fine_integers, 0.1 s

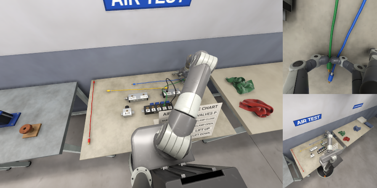R 643 -393 3, 1 0 -100, 97 25 1, 1, tips 0 -14 156, 30 119 162, 0 11 157, -30 119 162. Base. Camera 9 145 849, 54 -9 -84, -16 -99 0
64281,-39253,332,19210,24737,64,130,0,-1380,15638,3034,11885,16168,0,1080,15745,-3034,11864,16203,0,0,0

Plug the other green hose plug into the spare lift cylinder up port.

64096,-39277,63,19255,24783,-3,0,0,-780,15338,3034,11085,16768,0,80,15345,-3034,11064,16803,12,1,1
